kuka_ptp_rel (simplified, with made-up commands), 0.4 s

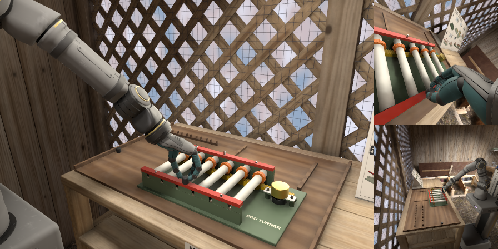R joints -20 22 -39 122 135 -16 -93, 455 -178 954, 3 0 -100, 50 -86 1, 13, tips 13 27 104, 18 52 106, 3 53 105. Torso joints 597. Base. Camera -17 -562 1300, 74 58 -34, 61 -79 -4

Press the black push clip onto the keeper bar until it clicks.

PTP_REL {A1 0.45, A2 -1.51, A3 0.56, A4 -0.10, A5 0.23, A6 -1.32, A7 -1.11}
GRIP(27.0)
SET_thumb({thumb_x 0.1, thumb_y -7.6, thumb_z 0.2})
SET_index({index_x 0.3, index_y 8.9, index_z -0.2})
SET_middle({middle_x -0.1, middle_y 6.7, middle_z 0.5})
